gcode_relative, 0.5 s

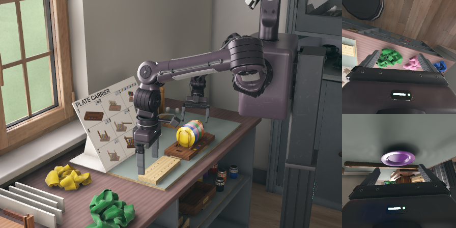R 443 -437 54, -11 70 -70, -99 -15 0, 110. L 332 506 286, 0 0 -100, 0 100 0, 110. Base. Camera -159 1765 973, 29 -88 -36, -95 -32 0

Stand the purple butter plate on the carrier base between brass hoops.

T1 G91 G1 X0.6 Y-2.3 Z-10.7
